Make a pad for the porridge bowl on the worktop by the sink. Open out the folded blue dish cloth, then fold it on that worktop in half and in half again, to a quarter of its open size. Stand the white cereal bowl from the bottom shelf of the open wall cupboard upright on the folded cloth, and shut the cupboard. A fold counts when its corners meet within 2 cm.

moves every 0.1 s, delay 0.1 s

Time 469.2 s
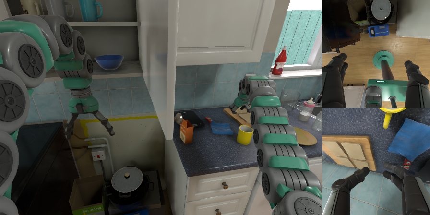C527 R617621480516581556406529485031t500475646i512524647m488523647e594577380 L437591378500600500600500507126t500575645i512426647m488426647e441515315

R494503501500500503500t500498500i500501500m500502500
R489505501500501507500
R482509501500503511500
R478511501500504514500
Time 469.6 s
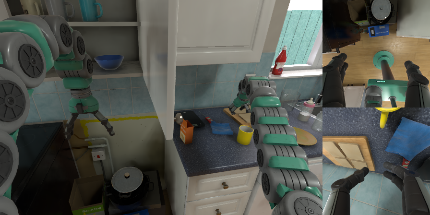C527 R615622480513582556404525486033t500474646i512524647m488524647e594578380 L437591378500600500600500507126t500575645i512426647m488426647e441515315

R474513502500505517500e500498500
R474515502500505518500
R471519503499504517500
R471525504499504515500
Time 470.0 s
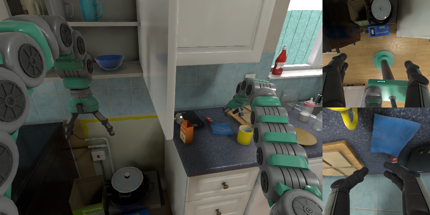C527 R604627481499583556400503492034t500473646i512525647m488525647e594577380 L437591378500600500600500507126t500575645i512426647m488426647e441515315

R473532505498502509500
R479533505498501504500
R487527504499500501500
R493523502499500501500
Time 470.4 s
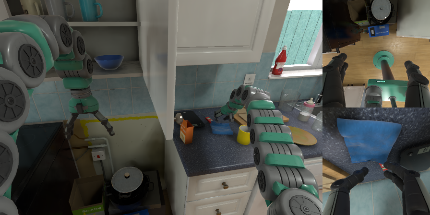C527 R594639483489584554401489496034t500473646i512525647m488525647e592582382 L437591378500600500600500507126t500575645i512426647m488426647e441515315

R498519500
R499518500
R500517500
R500515500
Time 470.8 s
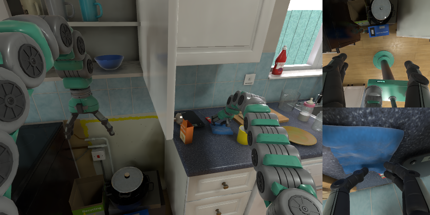C527 R592648483488584553401488496034t500473646i512525647m488525647e591585384 L437591378500600500600500507126t500575645i512426647m488426647e441515315

R500508495
R500503490
R501502488i500500499
R501500489
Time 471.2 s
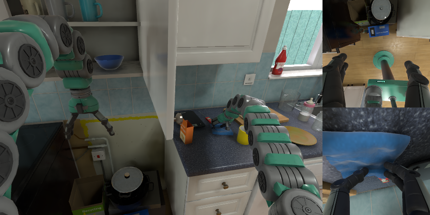C527 R592651481488584553401488496033t500474646i512525647m488525647e590584382 L437591378500600500600500507126t500575645i512426647m488426647e441515315

R500494496
R498487504i500501500
R496486514
R496493519
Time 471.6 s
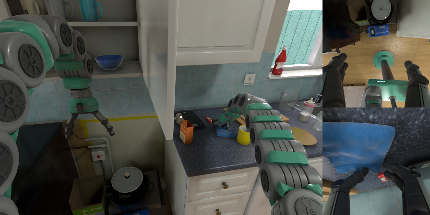C527 R592648480488584553401488496034t500474646i512525646m488525647e590581381 L437591378500600500600500507126t500575645i512426647m488426647e441515315

R497501516
R498508510
R500510505
R500511504
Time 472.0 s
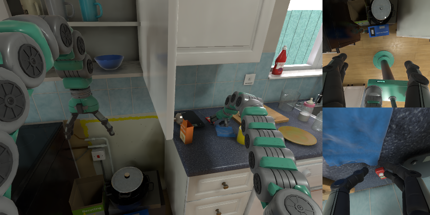C527 R590648485488584553401488496034t500474646i512525646m488525647e590590386 L437591378500600500600500507126t500575645i512426647m488426647e441515315

R500508502
R500503500t500502500i500498500m500498500
R500493498t500504499
R500484496501500499500t500510497i500494498m500493498
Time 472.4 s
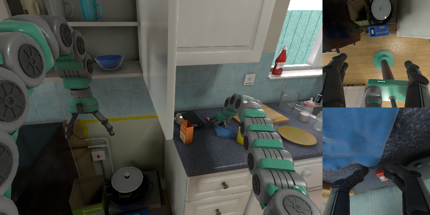C527 R590651487488584553401488496033t500474646i512525646m488525647e590592387 L437591378500600500600500507126t500575645i512426647m488426647e441515315

R501474494502500498500t500514495i500490497m500489497
R502467491501500497500t500498501i500500501m500501501
R503463487497501494500m500505502
R503465483494501491500
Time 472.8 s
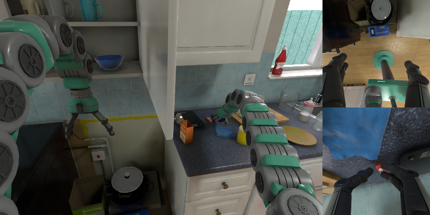C527 R591641484490583555401491496016t500484643i512518645m488517645e589583383 L437591378500600500600500507126t500575645i512426647m488426647e441515315

R504469483493501490500
R504480490495501493500m500501500
Rt500499500
hold
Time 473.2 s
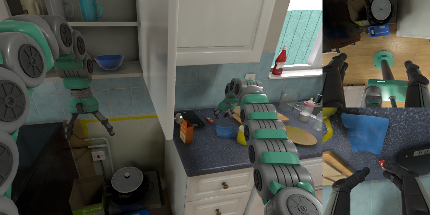C527 R592630478501588548400502498029t500477646i512522647m488523647e585575382 L437591378500600500600500507126t500575645i512426647m488426647e441515315

hold
R506493493499501500500t500502500i500498500m500498500 L497493501503502502500t500498500i500502500m500502500
R512484486498503499500t500505500i500495500m500494500 L493486503506505503500t500493500i500507500m500507500
R520473477497505498500t500505500i500495500 L488477505509508505500t500488500i500512500m500512500
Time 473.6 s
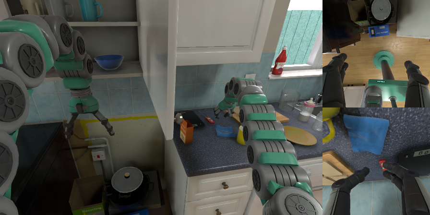C527 R593629477501588547400502498029t500476645i512522647m488523647e585575382 L436591378499600501600501506126t500575646i512427647m488427647e441514315

R524470471496506498500t500505500i500495500m500494500 L485472507511510507500t500489500i500511500m500511500
R529467466496507499500t500505500i500494500m500494500 L483468507512512508500t500491500i500511500m500511500
R530466464495507499500t500505500i500494500m500494500 L482468507513512508500t500493500i500511500m500511500
R531474461494508500500t500505500i500494500m500494500 L482468507514512508500t500495500i500511500m500511500
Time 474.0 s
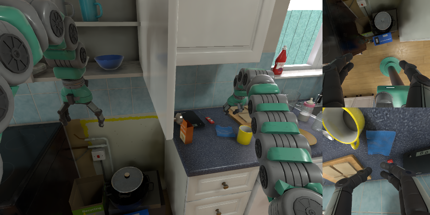C527 R603617466507590543400505506016t500483645i512516647m488516647e586561374 L431579381492598516599509493104t500561646i512440647m488440647e442510307

R532477457493509500500t500505500i500494500m500494500 L482467507514512509500t500495500i500511500m500511500
R533482454493509502500t500505500i500494500m500494500 L482466507514512509500t500494500i500511500m500511500
R533487454492509503500t500505500i500494500m500494500 L482467508514512508500t500492500i500511500m500511500
R532491454492510503500t500505500i500495500 L482468508513512508500t500491500i500511500m500511500
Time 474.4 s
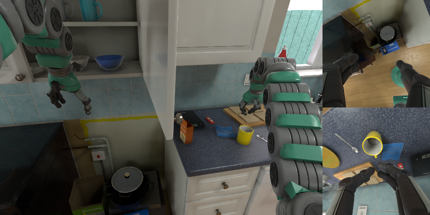C527 R616607448511593535402505518003t500489645i512509647m488509647e591549364 L423566384485592537595524479083t500554646i512454647m488454647e441506296

R532493453492510503500t500501500i500498499m500498499 L482467509514512509500t500491500i500512500m500512500
R534493452492510504500t500506497i500494497m500494497 L483469512514512509500t500491500i500512500m500512500
R533492453492509504500t500514493i500489494m500488494 L483471517514511510500t500492500i500512500m500512500
R531494455492509504500t500520489i500484492m500483492 L484475524513510510500t500491500i500506500m500506500
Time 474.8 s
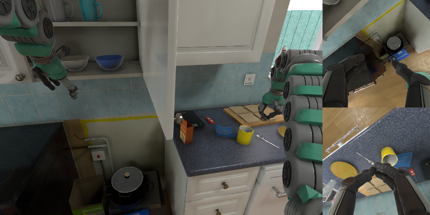C527 R630604428510597524405502531000t500493645i512504646m488504646e598541354 L415551389483581556587540470059t500544646i512468647m488468647e436504288

R529495457493509503500t500514493i500489495m500489495 L485475530514510511500t500488500i500506500m500506500
R523496468494507502500t500506497i500495498m500495498 L487478537514509512500t500488500
R516498477495505502500t500499500i500500501m500499500 L487480542514508513500t500498499i500502499m500502499
R509500488t500499500i500501500m500501500 L488483545513507513500t500492498i500507498m500507498
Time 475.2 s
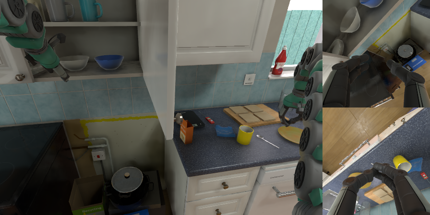C527 R641601411508599515409501541000t500496644i512502645m488501645e604538347 L409541401481566572575558467038t500531646i512476647m488476647e432505289

R504500496 L489485542512507511500t500496500i500501500m500501500
L492488534511505509500t500495500
L495491524508503507500t500496499i500502500m500502500
Ri500499500 L498496513505502504500t500499500i500499500m500499500
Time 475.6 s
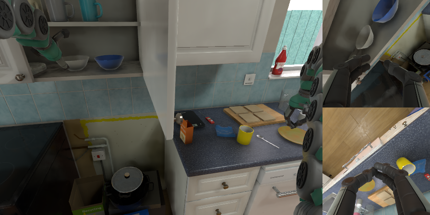C527 R644601408507599512410501544000t500494644i512503645m488503646e606538346 L404534418479551583561573471030t500525645i512478646m488478646e429509298

Rm500499500
L500500501501500500500
hold
L499501501i500499500m500499500
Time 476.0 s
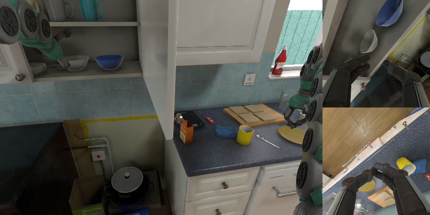C527 R644601408507599512410502544000t500494644i512503646m488503646e606538346 L404532421479547586558577473029t500524645i512478646m488478646e429510300

L498501504499502502500
L497502508497503505500
L495503513496505509500
L493503517495507511500
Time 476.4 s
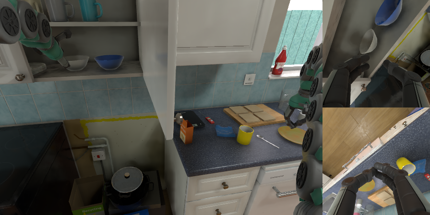C527 R644601408507599512410502543000t500494644i512503646m488503646e606538346 L403533423479548585555578470030t500524645i512477646m488477646e428510302

L492506521494508512500
L492507523493508513500
L492506522493508514500
L491505523494508514500
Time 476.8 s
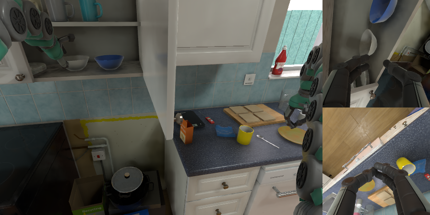C527 R644601408507599512410502543000t500494644i512503646m488503646e606538346 L400535431480552583538582458030t500524645i512477646m488477646e425514312

L491506526494507512500
L490503530496506511500
L491506532497504507500
L491505532499502504500
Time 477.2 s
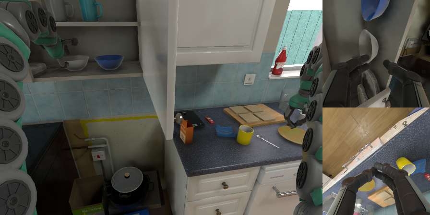C527 R644601408507599512410502543000t500494644i512503646m488503646e606538346 L396537441479556581518583447030t500524645i512477646m488477646e425520327

L492504528e501527542
L494504522e500527537
L496502512e499518522
L500501505e500507508
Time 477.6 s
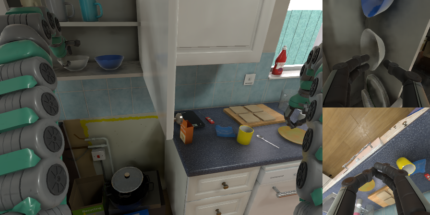C527 R644601408507599512410502544000t500494644i512503646m488503646e606538346 L393539453479556580514583446030t500524645i512477646m488477646e426532345

Le500499500
hold
L500500500t500498500i500501500m500501500
L499505504t500497499i500502499m500502499
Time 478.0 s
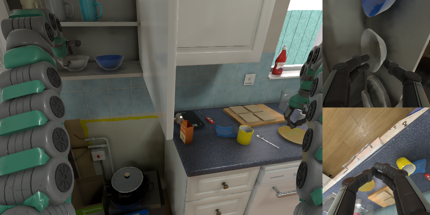C527 R644601408507599512410502543000t500494644i512503646m488503646e606538346 L393539454479556580514583446030t500524645i512477646m488477646e426534347

L498511507t500499500i500501500m500501500
L497514509t500497499i500503499m500503499
L496514509t500493498i500506499m500506499
L496514509t500501501i500500501m500500501
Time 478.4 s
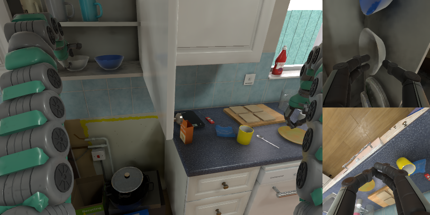C527 R644601408507599512410502543000t500494644i512503646m488503646e606538346 L392542456479556580514583446026t500522645i512479646m488479646e425535348

L497513508t500503501i500498501m500498501
L498507505
hold
hold
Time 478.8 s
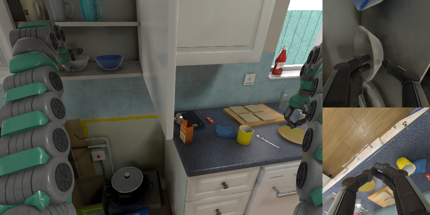C527 R644601408507599512410502543000t500494644i512503646m488503646e606538346 L391547459479556580514583446026t500522645i512479647m488479647e425537350

L500500500t500498500i500502500m500502500
Lt500496500i500505500m500505500
Lt500496500
Lt500496500i500505500m500505500
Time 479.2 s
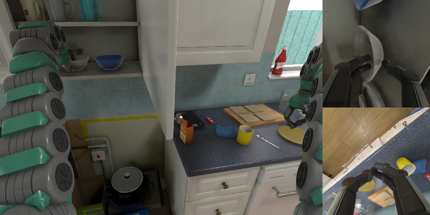C527 R644601408507599512410502543000t500494644i512503646m488503646e606538346 L391547459479556580514583446022t500520645i512481647m488481647e424537350

Lt500496500i500505500m500505500
Lt500496500i500505500m500505500
Lt500496500i500505500m500505500
Lt500496500i500505500m500505500
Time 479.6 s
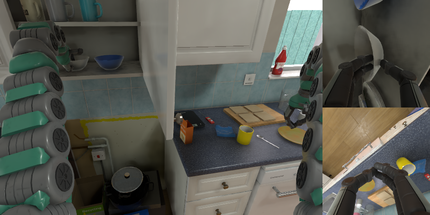C527 R644601408507599512410502543000t500494644i512503646m488503646e606538346 L391547459479556580514583446011t500516645i512487647m488487647e424537350

Lt500501500i500505500m500505500
Li500505500m500505500
Li500505500m500505500
Lt500492498i500504498m500504498
